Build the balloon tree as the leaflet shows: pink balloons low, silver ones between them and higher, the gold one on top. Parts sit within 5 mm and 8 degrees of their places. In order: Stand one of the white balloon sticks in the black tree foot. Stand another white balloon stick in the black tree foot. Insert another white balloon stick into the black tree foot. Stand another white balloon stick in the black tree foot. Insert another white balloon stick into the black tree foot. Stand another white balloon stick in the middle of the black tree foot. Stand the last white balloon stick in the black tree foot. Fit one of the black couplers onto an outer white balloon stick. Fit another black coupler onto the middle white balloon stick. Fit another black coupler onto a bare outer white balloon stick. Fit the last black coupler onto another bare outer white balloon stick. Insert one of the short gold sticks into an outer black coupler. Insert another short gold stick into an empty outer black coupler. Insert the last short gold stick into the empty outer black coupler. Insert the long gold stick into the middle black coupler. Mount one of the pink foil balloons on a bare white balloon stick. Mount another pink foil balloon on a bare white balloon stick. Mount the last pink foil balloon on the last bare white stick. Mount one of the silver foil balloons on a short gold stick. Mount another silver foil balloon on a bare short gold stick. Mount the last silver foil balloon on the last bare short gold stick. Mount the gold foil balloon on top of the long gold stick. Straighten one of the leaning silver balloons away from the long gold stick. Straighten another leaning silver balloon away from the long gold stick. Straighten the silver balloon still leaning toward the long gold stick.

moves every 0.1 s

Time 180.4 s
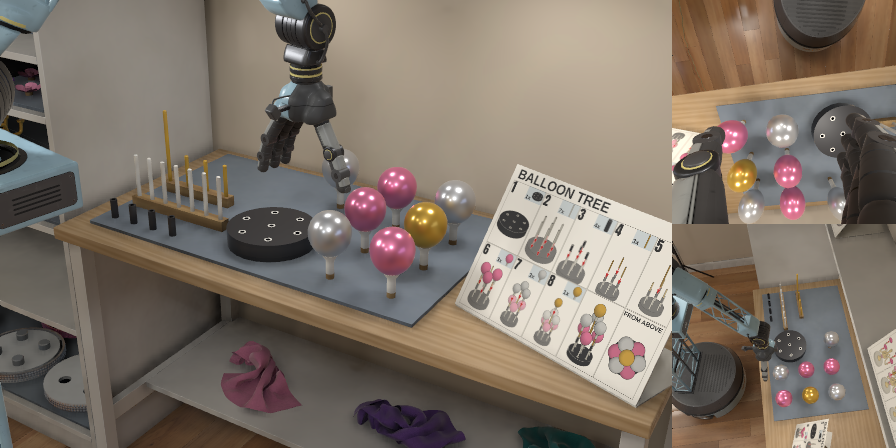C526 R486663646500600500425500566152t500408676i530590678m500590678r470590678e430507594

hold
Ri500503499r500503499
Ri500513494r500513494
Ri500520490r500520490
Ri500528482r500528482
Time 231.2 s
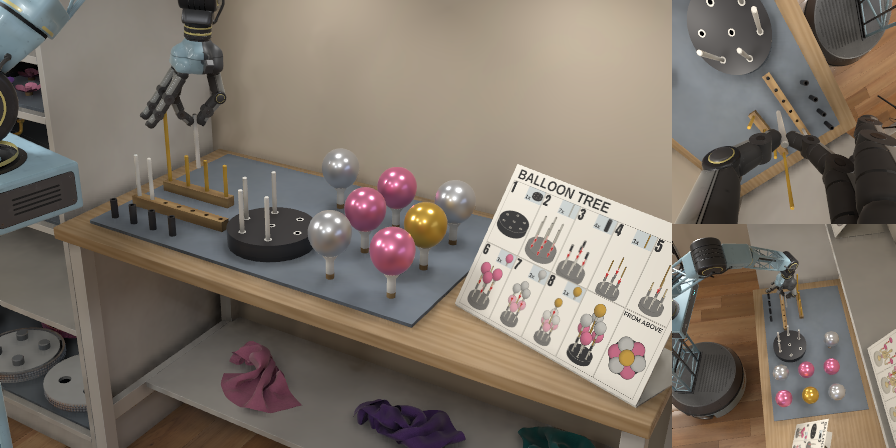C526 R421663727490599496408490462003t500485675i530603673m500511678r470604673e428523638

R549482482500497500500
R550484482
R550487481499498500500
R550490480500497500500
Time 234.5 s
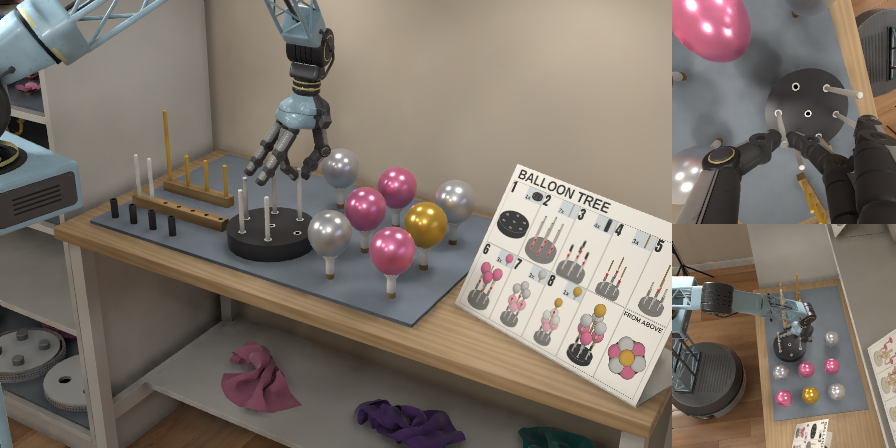C526 R478688707490599494413489452003t500485675i530603673m500511678r470604673e456546625

hold
R500505500
R500511500
R500514500
R500512500
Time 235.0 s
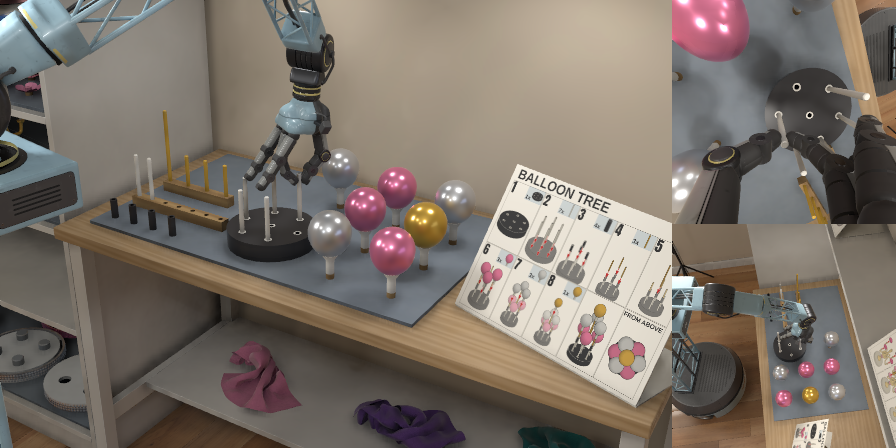C526 R478691707490599494413489452003t500485675i530603673m500511678r470604673e457548626

R500508500
R499506500
hold
hold
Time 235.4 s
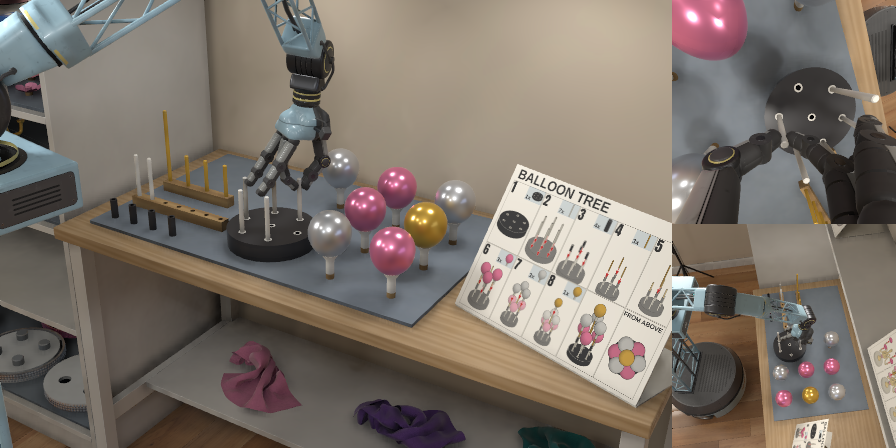C526 R478694707490599494413489452003t500485675i530603673m500511678r470604673e457550627

R500501500
hold
Rt500515494i500504498m500475488
Rt500505498i500501499m500491497r500501499
Rt500499500i500501500m500500501r500501500
Ri500499501m500501500
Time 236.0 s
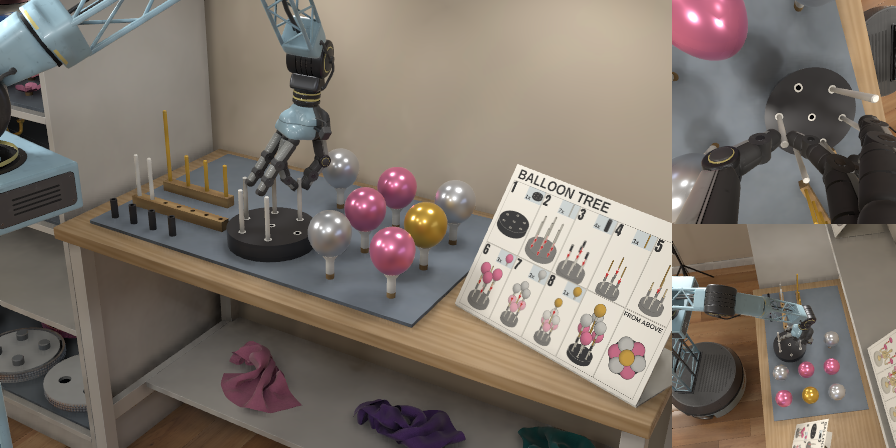C526 R478694707490599494413489452005t500484675i530604673m500512678r470603674e457550627

Rt500499500i500496503r500502499
Rm500500499
Rt500497500i500502499m500503499r500503498
Rt500492500i500510494m500508499r500508495
